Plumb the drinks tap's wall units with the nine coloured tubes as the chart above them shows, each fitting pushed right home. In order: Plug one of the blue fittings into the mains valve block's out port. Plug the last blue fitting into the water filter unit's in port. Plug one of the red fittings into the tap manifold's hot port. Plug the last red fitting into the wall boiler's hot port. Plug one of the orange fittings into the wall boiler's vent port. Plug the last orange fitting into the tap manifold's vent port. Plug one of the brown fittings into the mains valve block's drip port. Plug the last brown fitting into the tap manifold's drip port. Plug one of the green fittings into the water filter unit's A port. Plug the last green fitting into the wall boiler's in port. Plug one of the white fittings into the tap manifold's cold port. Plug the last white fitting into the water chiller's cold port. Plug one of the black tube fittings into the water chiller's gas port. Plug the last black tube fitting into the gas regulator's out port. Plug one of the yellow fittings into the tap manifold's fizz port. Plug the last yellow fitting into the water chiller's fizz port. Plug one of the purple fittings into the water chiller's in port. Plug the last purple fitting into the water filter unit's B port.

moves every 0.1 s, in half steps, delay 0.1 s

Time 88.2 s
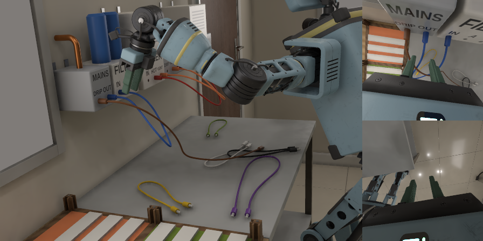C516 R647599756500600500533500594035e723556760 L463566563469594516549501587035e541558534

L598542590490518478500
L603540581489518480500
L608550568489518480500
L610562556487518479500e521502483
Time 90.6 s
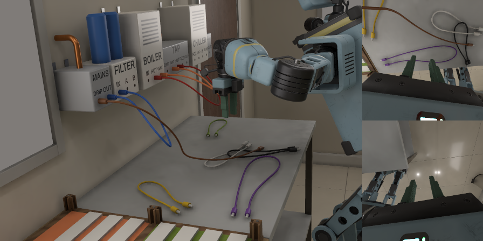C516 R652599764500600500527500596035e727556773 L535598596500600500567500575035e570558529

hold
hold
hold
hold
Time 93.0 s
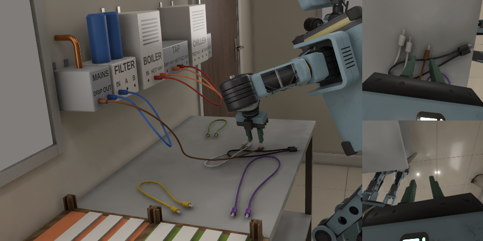C516 R651599763500600500527500596035e727556772 L566641651519594529583500444035e537572563

L511508504
L502504500
hold
hold
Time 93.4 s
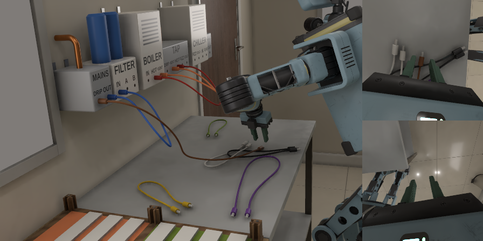C516 R651599763500600500527500596035e727556772 L569642653522593529580500440035e535573566

L498512498500498500484
L499522496
L497522495500498502500
L496518497500498502500
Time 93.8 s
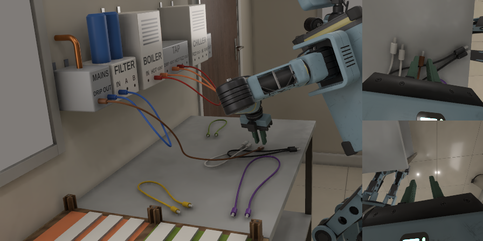C516 R651599763500600500527500596035e727556772 L569645653522593529580500441019e536574565

hold
hold
L500500500
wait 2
L500506500
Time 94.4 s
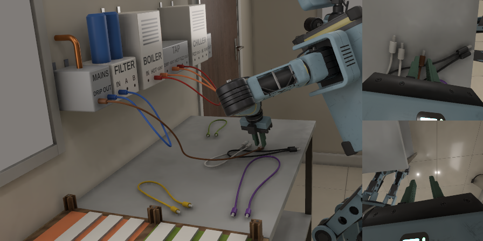C516 R651599763500600500527500596035e727556772 L569646652521593529581500441019e536575565

L500510500
L500512500
L500510500
L500510498
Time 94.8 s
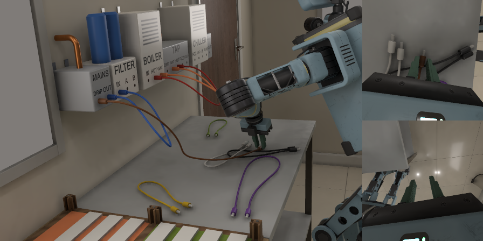C516 R651599763500600500527500596035e727556772 L569649652521593529581500441019e536576566

L500512498
L498510500
L498508500
L500500500
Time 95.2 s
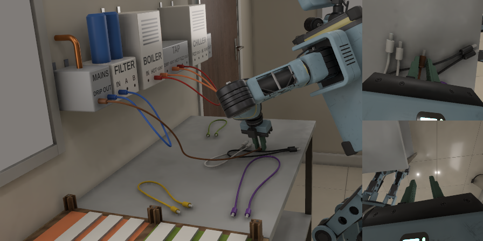C516 R651598763500600500527500596035e727556772 L569650652521593529581500441019e536577566

hold
hold
hold
hold
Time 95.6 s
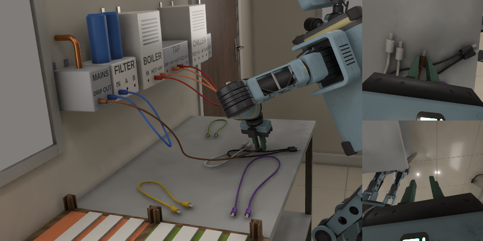C516 R651599763500600500527500596035e727556772 L569650652521593529581500441019e536577566

hold
L500482502
L500464502
L500468502
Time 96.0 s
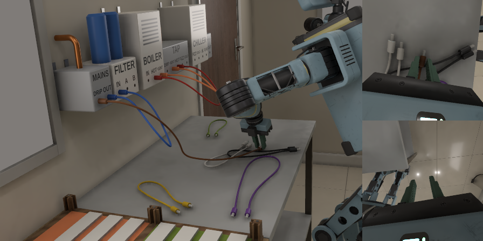C516 R651599763500600500527500596035e727556772 L569647652521593529581500441019e536576566

L500482502
hold
hold
hold
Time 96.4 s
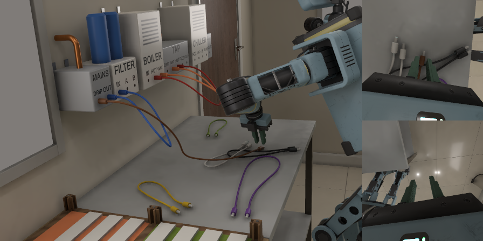C516 R651599763500600500527500596035e727556772 L569644653521593529581500441019e536574565

L504516503498502502506
L505532505495504503500
L503532505
L500524502
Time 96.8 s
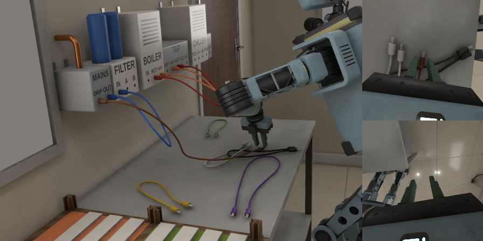C516 R651599763500600500527500596035e727556772 L570648653520594527580500440025e535576568

L497514495
L495506493
hold
hold
